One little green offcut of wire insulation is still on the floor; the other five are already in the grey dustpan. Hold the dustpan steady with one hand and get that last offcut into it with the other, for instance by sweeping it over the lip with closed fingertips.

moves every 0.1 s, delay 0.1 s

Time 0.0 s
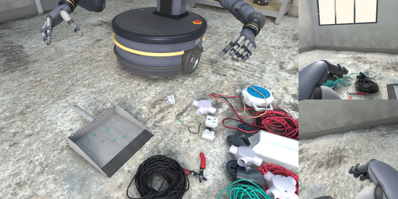C538 R422577440542566438419496441096t515488623i521606624m504606625r487607622l472604602e428577560 L575591434431566469500543590096t515512623i521394624m504394625r487393622l472396602e590558545

hold
Lm500502500
Li498500500m500519499r500511501l500502501
Li496500500m500544485r500542494l502524507
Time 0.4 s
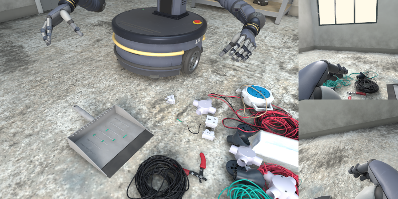C538 R422577440542566438419496441096t515488623i521606624m504606625r487607622l472604602e428577560 L575591434431566469500543590096t515512623i521394624m504396625r487394622l472396602e590558545

Li495500500m502554462r502563467l506554496
Lm502540457r503550448l507560468
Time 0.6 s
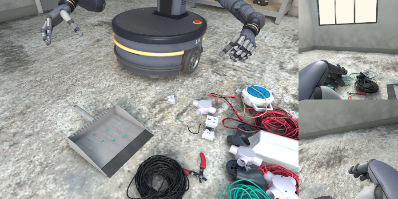C538 R422577440542566438419496441096t515488623i521606624m504606625r487607622l472604602e428577560 L575591434431566469500543590085t515512623i518395624m504429617r487424620l473412608e590558545

Li498500500m502517470l504537455
Ll501510466
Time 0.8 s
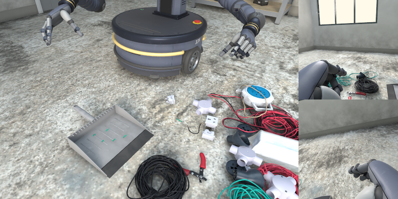C538 R423577440542566438419496441096t515488623i521606624m504606625r487607622l472604602e428577560 L575591434431566469500543590072t515512623i516396624m506455585r490460580l478459586e590558545

Lm500501494l500498486
Lm500500495r500499495l501499494
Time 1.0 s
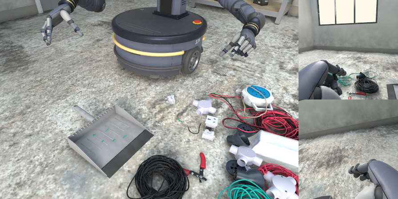C538 R423577440542566438419496441096t515488623i521606624m504606625r487607622l472604602e428577560 L575591434431566469500543590071t515512623i515395624m506457578r490461571l478461564e590558545

R500502500 L500502500
R500508500e500508500 L500508500e500508500
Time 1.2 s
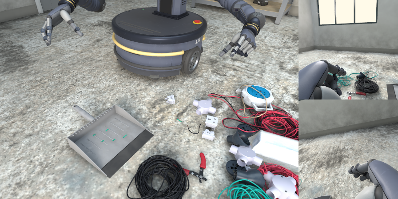C538 R422577440542566438419496441096t515488623i521606624m504606625r487607622l472604602e428577560 L575591434431566469500543590072t515512623i515394624m506457575r490460568l479461561e590558545

R500517500e500517500 L500516500e500517500
R500524500e500522501 L500523500e500522500
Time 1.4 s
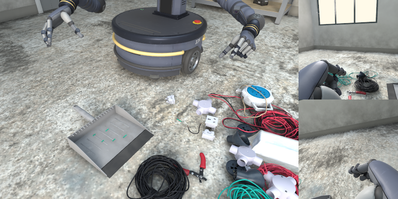C538 R423580440542566438419496441096t515488623i521606624m504606625r487607622l472604602e428578560 L575594434431566469500543590072t515512623i515394624m506457574r490460566l479461560e590559545

R500525500e501522501 L500526500e499523499
R500524500e501522501 L500525500e499522499
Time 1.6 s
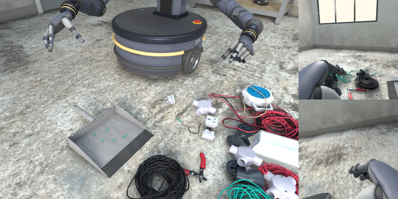C538 R422585440542566438419496441096t515488623i521606624m504606625r487607622l472604602e428583560 L575599435431566469500543590072t515512623i515394624m506457574r490460566l479461560e590564545

R500522500e501521500 L500522500e499521500
R500519500e500520500 L500518500e500520500
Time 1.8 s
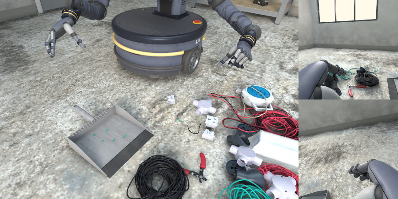C538 R422591440542566438419496441096t515488623i521606624m504606625r487607622l472604602e429587560 L575605434431566469500543590072t515512623i515394624m506457574r490460566l479461560e589569545

R500519500e500520500 L500519500e500520500
R500519500e500520500 L500519500e501520500
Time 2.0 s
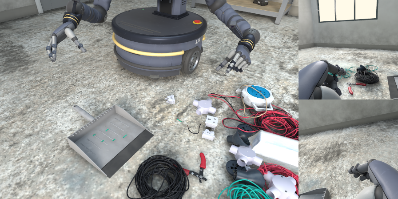C538 R422595440542566438419496441096t515488623i521606624m504606625r487607622l472604602e429592560 L575609434431566469500543590072t515512623i515394624m506457574r490460566l479461560e589574545

R500517500e499520499 L500517500e501519501
R500511500e498517498 L500511500e502515502
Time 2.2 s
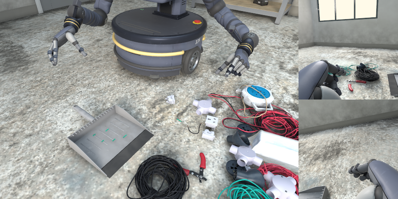C538 R422599440542566438419496441096t515488623i521606624m504606625r487607622l472604602e429596560 L575613434431566469500543590072t515512623i515394624m506457574r490460566l479461560e589578545

hold
hold
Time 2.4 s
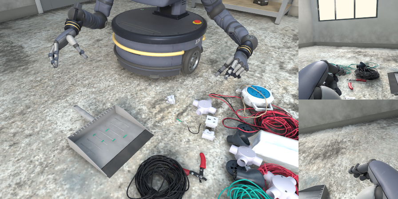C538 R423601440542566438419496441096t515488623i521606624m504606625r487607622l472604602e428600560 L575615434431566469500543590072t515512623i515394624m506457574r490460566l479461560e590582545

hold
hold
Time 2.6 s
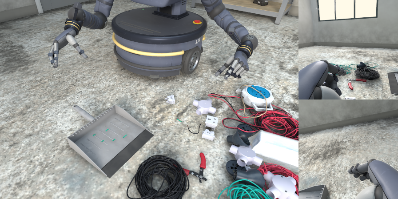C538 R422601440542566438419496441096t515488623i521606624m504606625r487607622l472604602e428601560 L575615434431566469500543590072t515512623i515394624m506457574r490460566l479461560e590582545

hold
R498506498500499502500t500506501i500494501m500493500r500493500l500495503 L491500492502503497500t500494502i500506502
R495512496499497504500t500512501i500488501m500488500r500488500l500491505 L482500483503506494500t500488502i500511502
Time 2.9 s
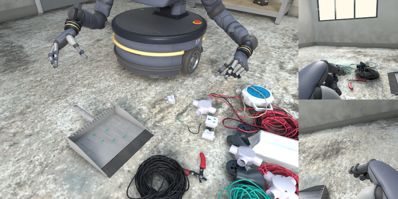C538 R422601440542566438419496441096t515488623i521606624m504606625r487607622l472604602e428600560 L575615434431566469500543590072t515512623i515394624m506457574r490460566l479461560e590582545

R493519493498496505500t500512501i500486501m500488500r500488500l500491504 L473502475505510491500t500489501i500512501
R493523491498495507500t500512500i500489500m500488500r500488500l501490504 L466504469506512489500t500490499i500511497e537492457
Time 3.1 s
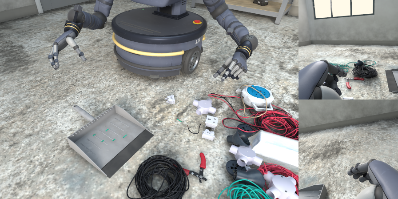C538 R422603439542567439421494439089t515494624i521598626m504600625r488600622l472600605e427600560 L571615431433569474506541591063t515506625i515401626m506457574r490460566l479461560e594581542

R495525489498494508500t500512500i500489500m500488500r500488500l501492503 L462507468507512487500t500492495i500510491e535492447
R498525489498494508500t500511500i500490500m500488500r500489500l500490502 L462510469507512487500t500490489i501513482e530492441
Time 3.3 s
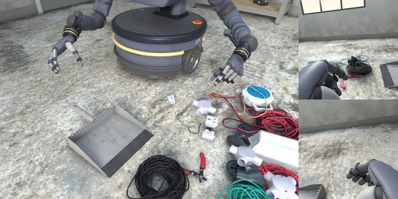C538 R420608437541568439424489437074t515502624i521590626m504592625r488592622l472593607e426600560 L564617425437575483518536592051t515499625i515409625m506457574r490460566l479461560e603579533

R500525489498495507500t500510500i500495500m500498500r500495500l500494501 L463516472506512488500t501488484i501511486
R501525488497495507500t500502500m500498500r500498500l500499500 L464522475506512488500t501490487i501509492
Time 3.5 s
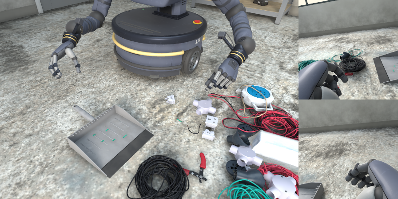C538 R419614435539570440428483433059t515509624i521583626m504584625r488584622l473587610e425599560 L556619419443582493529528591040t516492620i516419616m506457574r490460566l479461560e609578520

R503524487497494508500t500507500i500496500m500497500r500498500l500499499 L467529480507513487500t501488492i501510498
R504524487498494508500t501519497i500488499m500492499 L471534485507512487500t500490497i501512500
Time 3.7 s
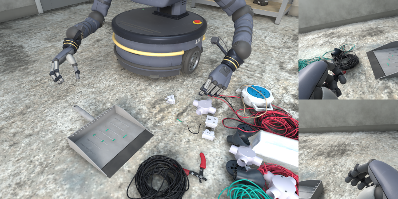C538 R420619432538571440431478431054t515514624i521582626m504584625r488583622l472585610e424599558 L548624413450587502540521589029t517485609i517425608m506457574r490460566l479461560e612577506

R504521488498495507500t500503500i500498500m500499500r500499500 L478534492505511489500t501488499i501505500
R504518490498496505500t500493500i500504500m500501500 L484531497504509491500i501505500
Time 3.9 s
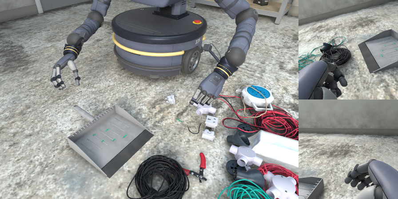C538 R420625430536572441436473428043t515520624i521577625m504579625r488581622l473583609e424598556 L542631410460591511550512586019t517478607i517432608m506457574r490460566l479461560e611577494

R504514493499497504500 L490525500504507493500
R503510495499498503500 L494519501503505495500t500501500i500502499
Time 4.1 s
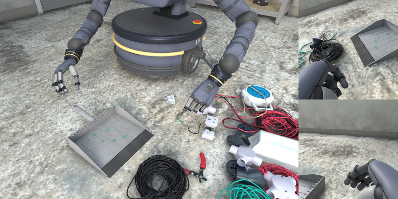C538 R421629427535572441440469426044t515519624i521578626m504580625r488581622l473583609e423597554 L539638410467593517557505582011t517471607i518434608m506457574r490460566l479461560e609579487

R502505497499499502500 L497510501501503497500t500497497i501509496m500500498r500500498l500500498
R501501499500500501500 Lt500498500i500501500m500500501r499500500l500500499
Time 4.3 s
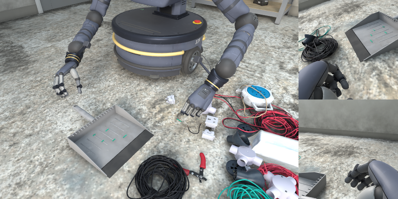C538 R422631426535573441442467426051t515514624i521580625m504580625r488581622l472583609e424597552 L537643410471594521560501580009t518470607i518436608m506457574r490460566l479461560e607579484

L500500500t501495498i501506498m500500499r500500499l500500499
R500500500 Lt500500501i499497502m500500501r500500501l500500501
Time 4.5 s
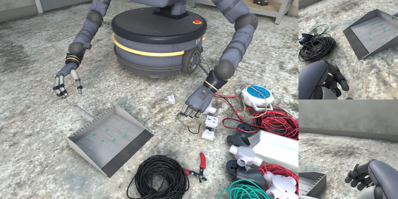C538 R422631426534573441442467426052t515514624i521580625m504580625r488581622l472583609e424597552 L537644410473594521561500579004t518468605i519441606m506457573r490460565l479461559e607579484

R501501499t500505500i500496500m500496500r500496500l500494500
R504506496i500495500m500495500r500495500l500493500 L499502502
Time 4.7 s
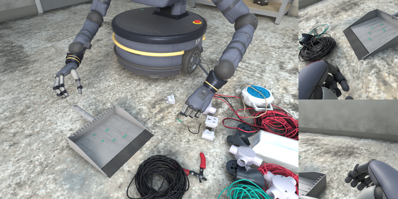C538 R422631426534573441442467426052t515514624i521580625m504580625r488581622l472583609e424597552 L537644410473594521561500579003t518467605i519441606m506457573r490460565l479461559e607579484

R507511493t500505500i500495500m500495500r500495500l500494500 L497505504
R509516491t500500501i500499500m500499500r500496500 L496509505500499500500
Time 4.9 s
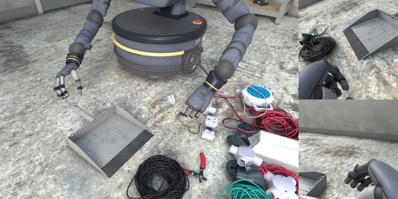C538 R423632425534573441442467426045t515517624i521577626m504577625r488578622l472578609e425597551 L537644410473594521561500579005t518468606i518438608m506457574r490460566l479461560e607580484

R511518489t500504500i500497500m500499500 L496511506
R511519487t500502500m500498500 L496512506500499500500
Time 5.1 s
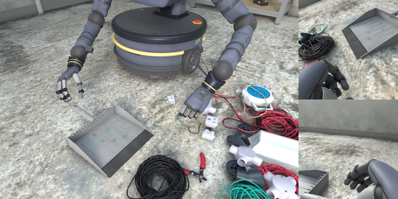C538 R425636423534573441442467426042t515518624i521575626m504575625r488575622l472576609e427597549 L536646411473594521560500580006t518468606i518438608m506457574r490460566l479461560e606581485

R510518486t500506499i500496500 L496512506500499500500
R508517488t500501500i500499500 L496512506
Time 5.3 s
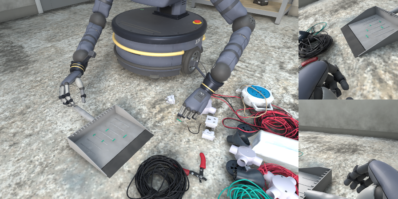C538 R427640420534573441442467426039t515520624i521574626m504575625r488574622l472576609e430597545 L535649413472594520560500580006t518468606i518438608m506457574r490460566l479461560e605582486

R507514490t500503500i500496500m500496500r500495500l500495500 L497513506500499500500
R505510492t500503500i500495500m500495500l500494500 L497513505500498500500
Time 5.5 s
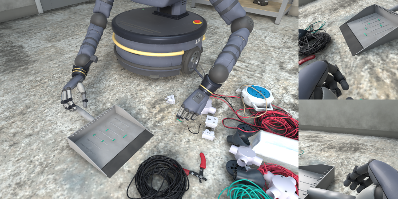C538 R429644418534573441442467426035t515522624i521572625m504573625r488574622l472576609e432596541 L534651414472594520559500580006t518468606i518438608m506457574r490460566l479461560e604583487

R503507494t500504500i500495500m500495500r500495500l500494500 L497512504
R502504497t500504500i500494500m500495500r500495500l500495500 L498510503
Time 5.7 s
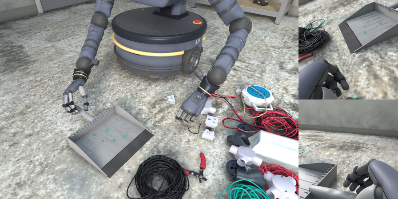C538 R430646416534573441442467426031t515523624i521569626m504570625r488570622l472572609e434596538 L534654415472594520558500581006t518468606i518438608m506457574r490460566l479461560e603585488

Rt500503500i500494500m500495500r500495500l500495500 L499509502
Rt499504500i500494500m500495500r500495500l500495500 L499507501
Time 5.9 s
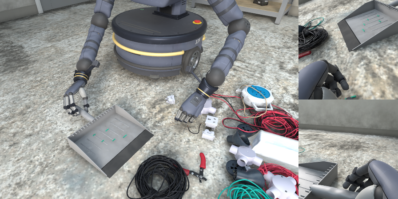C538 R431647415534573441442467426026t516526624i521566626m504567625r488568622l472569609e434595537 L533656416472594520558500581006t518468606i518438608m506457574r490460566l479461560e602586488

Rt499504500i500499499m500495500r500495500l500495500 L500505500
Rt500499500i500500499m500495500r500495500l500495500
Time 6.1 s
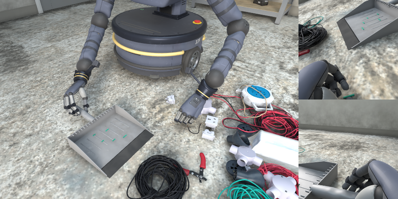C538 R431647415534573441442467426022t515527624i521564626m504564625r488564622l472565609e434595537 L533658416472594520558500581006t518468606i518438608m506457574r490460566l479461560e601586489

Rm500495500r500494500l500496500
Rt500504499i500497499m500500499r500496500
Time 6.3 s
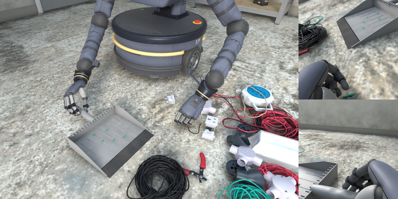C538 R431647415534573441442467426021t515527625i521565626m504562626r488561622l472562609e434595537 L533659416472594520558500581006t518468606i518438608m506457574r490460566l479461560e601587489

Rt500512497i500494499m500500499
Rt501519495i500491498m500498498 L500500500
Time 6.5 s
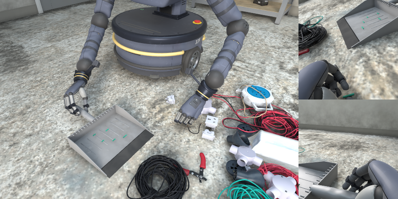C538 R431647415534573441442467426021t515526624i521564625m504560626r488558622l472560609e434595537 L533659416472594520558500581006t518468606i518438608m506457574r490460566l479461560e601587489

Rt501519495i499491498m500496499r500498499 L499502499
Rt501517495i499490497r500497499 L498503498
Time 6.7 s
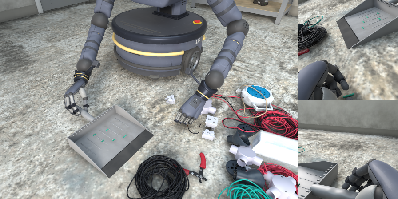C538 R431647415534573441442467426019t516529624i521564625m504561625r488558622l472560609e434595537 L533659416472594520558500581006t518468606i518438608m506457574r490460566l479461560e601587489

Rm500495498r500496498 L498504498
L499505499
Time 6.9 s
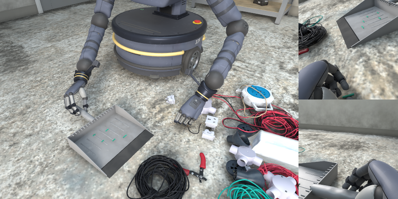C538 R431647415534573441442467426018t516530624i521564626m504561625r487558622l472560609e434595537 L533660416472594520558500581006t518468606i518438608m506457574r490460566l479461560e600587488

L500506500
L500506500
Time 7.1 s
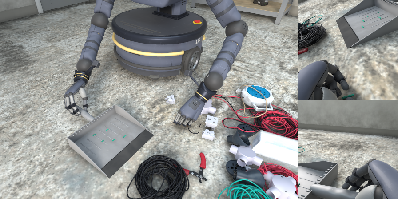C538 R431647415534573441442467426018t516529624i521564625m504561625r487558622l472560609e434595537 L533661415472594520558500581006t518468606i518438608m506457574r490460566l479461560e600588488

L500506500
R500500500 L500500500
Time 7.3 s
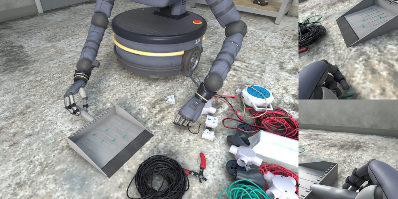C538 R431647415534573441442467426018t516529624i521564625m504561625r487557622l472560609e434595537 L533661415472594520558500581006t518468606i518438607m506457574r490460566l479461560e599588488

hold
Li500499501
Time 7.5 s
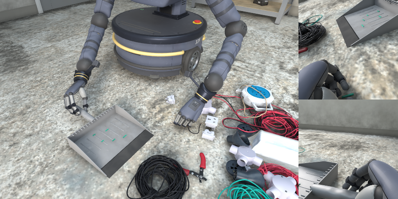C538 R431647415534573441442467426018t516529624i521564625m504561625r487557622l472560609e434595537 L533661415472594520558500581006t518468606i518438607m506457574r490460566l479461560e599588488

hold
Li500498501
hold
Rt500516495r501497499 Lt499501501
L500502501
L500503501t500495500i500505500
hold
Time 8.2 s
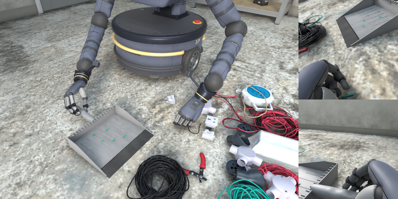C538 R431647415534573441442467426018t515529624i521564625m504561625r487558622l472560609e434595537 L533661415472594520558500581006t518468606i518437608m506457574r490460566l479461560e599588488

hold
L500504501i501505500
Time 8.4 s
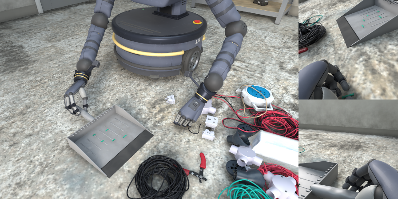C538 R431647415534573441442467426018t515529624i521564625m504561625r488558622l472560609e434595537 L533661415472594520558500582002t518466606i518440608m506457574r490460566l479461560e599588488

Li501505500
Lt499502500i500505500
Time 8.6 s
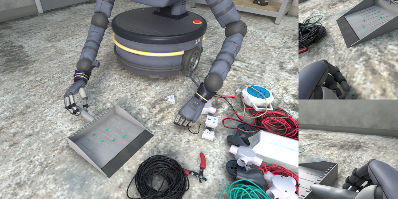C538 R431647415534573441442467426018t515529624i521564625m504561625r488558622l472560609e434595537 L532661415472594519558501582000t518464606i518441608m506457574r490460566l479461560e599588488

Lt499504500i500505500
Li500505500
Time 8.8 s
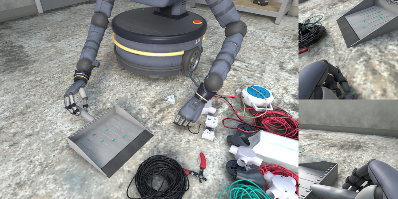C538 R431647415534573441442467426018t515529624i521564625m504561625r488558622l472560609e434595537 L532661415472594519558501582000t518464606i519444608m506457574r490460566l479461560e599588488

Lt500498500i500502499r500500499
Lt501495499i501503498m500500497r500500497l500500497
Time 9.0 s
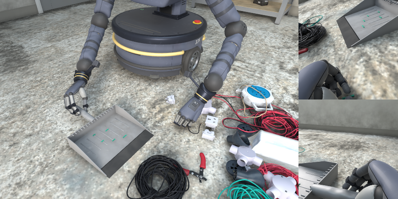C538 R431647415534573441442467426018t515529624i521564625m504561625r488558622l472560609e434595537 L532661415471594519558501582000t517467606i519446608m506457574r490460566l479461560e599588488

L501501503
L500497501t500496499m500500497r500500497l501500497
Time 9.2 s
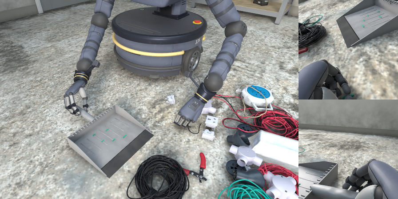C538 R431647415534573441442467426018t515529624i521564625m504561625r488558622l472560609e434595537 L532661415472594520558500581000t518465605i519447607m506457573r490460565l479461559e599588488

L499491500i500501499m500500497r500500497l501499498
Rt499516496i500489497m501496499 L500485500t500499500i500501500m500500497r500500497l501499498
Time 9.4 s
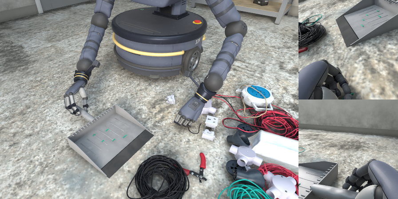C538 R431647415534573441442467426018t515529624i521564625m504561625r488558622l472560609e434595537 L533661416472594520558500581000t518463605i520448607m506457571r490460563l479461557e599588488

L501482500r500499498l500499498
L500480499m500499499e501500507
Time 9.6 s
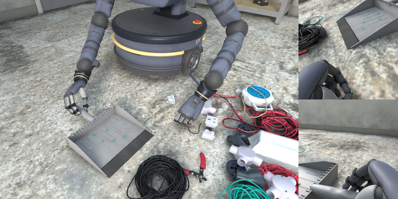C538 R431647415534573441442467426018t515529624i521564625m504561625r488558622l472560609e434595537 L532658416472594520558500581000t518462605i519448607m506457569r490460561l479460555e601587488

L500484500t500499500r500499499e497504509
L500492501r500499500
